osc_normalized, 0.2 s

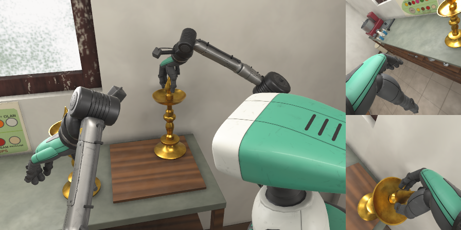R 528 -465 1085, -2 0 -100, 77 -64 -2, 35, tips 15 22 124, 25 72 126, 6 72 125, -10 40 63, -21 40 56. L 520 133 1138, 0 0 -100, -100 0 0, 96, tips 15 12 123, 21 -106 124, 4 -106 125, -13 -107 122, -28 -104 102. Base. Camera 144 514 1568, 31 -81 -50, -94 -35 -1

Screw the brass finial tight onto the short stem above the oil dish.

[-0.002, -0.003, -0.003, 0.009, 0.004, 0.664, 0.24, 0.000, 0.000, 0.000, -0.006, 0.003, 0.000, 0.000, 0.000, 0.000, 0.001, -0.001, 0.010, -0.002, -0.006, 0.013, 0.000, 0.000, 0.000, 0.000, 0.000, 0.000, -1.00, 0.000, 0.000, 0.000, 0.000, 0.000, 0.000, 0.000, 0.000, 0.000, 0.000, 0.000, 0.000, 0.000, 0.000, 0.000, 0.000, 0.000, 0.000]
